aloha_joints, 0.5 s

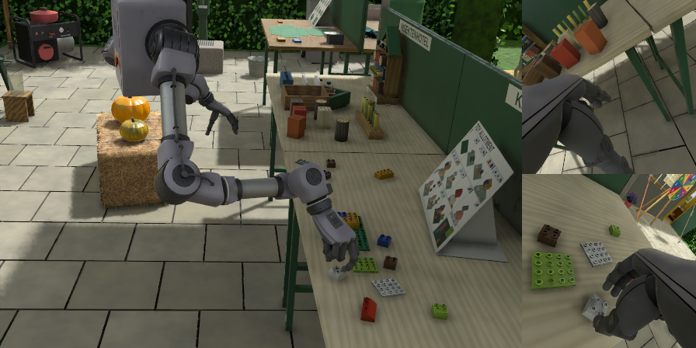R joints -15 42 103 4 -72 75, 384 -559 47, 0 0 -100, 51 -86 0, 38, tips 15 20 124, 23 74 125, 5 73 125, -11 40 66, -27 38 60. L joints -39 59 111 24 -30 37, 344 484 25, 0 0 -100, -100 0 0, 96, tips 15 12 123, 26 -105 124, 5 -106 125, -16 -106 122, -40 -102 103. Torso joints 490. Base. Camera -201 -1657 819, 29 87 -40, 95 -30 4
[-0.685, 1.027, 1.930, 0.418, -0.523, 0.646, 1.00, 0.015, 0.012, 0.123, 0.026, -0.105, 0.124, 0.005, -0.106, 0.125, -0.016, -0.106, 0.122, -0.040, -0.102, 0.103, -0.265, 0.731, 1.795, 0.076, -1.265, 1.317, 0.40, 0.015, 0.020, 0.124, 0.023, 0.074, 0.125, 0.005, 0.073, 0.125, -0.011, 0.040, 0.066, -0.027, 0.038, 0.060, 0.490, 0.000, 0.000, 0.000]

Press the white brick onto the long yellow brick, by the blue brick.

[-0.685, 1.027, 1.930, 0.418, -0.523, 0.646, 1.00, 0.015, 0.012, 0.123, 0.026, -0.105, 0.124, 0.005, -0.106, 0.125, -0.016, -0.106, 0.122, -0.040, -0.102, 0.103, -0.244, 0.675, 1.718, 0.034, -1.201, 1.280, 0.32, 0.015, 0.025, 0.124, 0.023, 0.069, 0.125, 0.005, 0.068, 0.125, -0.011, 0.040, 0.065, -0.027, 0.038, 0.059, 0.490, 0.000, 0.000, 0.000]
